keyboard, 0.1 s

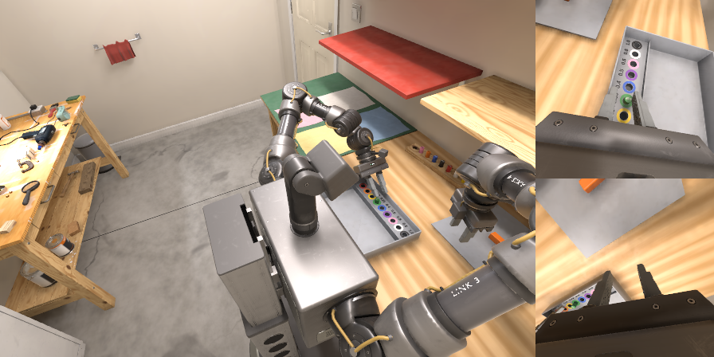R 434 712 433, 0 100 0, -1 0 -100, 44. L 295 790 671, 25 69 -68, -94 0 -34, 27. Base. Camera 860, -11 70 71, 99 16 0

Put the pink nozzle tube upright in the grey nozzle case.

L> d15 r3 w10 q3
